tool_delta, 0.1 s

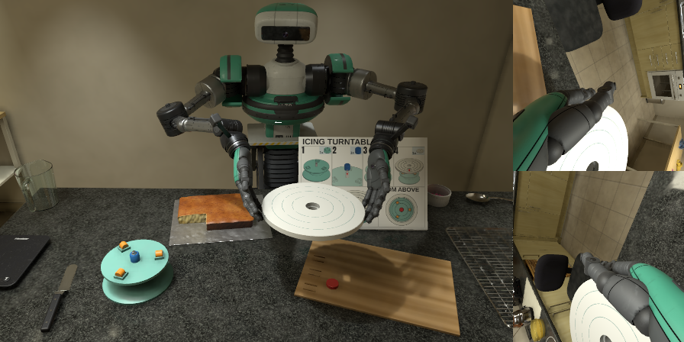R 35 473 808, 83 4 -55, -41 70 -58, 26, tips 69 87 87, 31 123 115, 5 134 119, -21 127 113, -45 107 98. L 232 477 808, -86 3 -51, -38 -70 60, 28, tips 68 -87 86, 31 -127 113, 6 -134 119, -20 -126 113, -45 -106 98. Base. Camera 787, 0 48 88, 100 0 0

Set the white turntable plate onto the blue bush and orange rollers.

R500500500500500500501t500500500i500503497m500500500r501499501l501498501 L500500500500500500501t500500500i500498497m500500500r501503502l501500500 B499495500
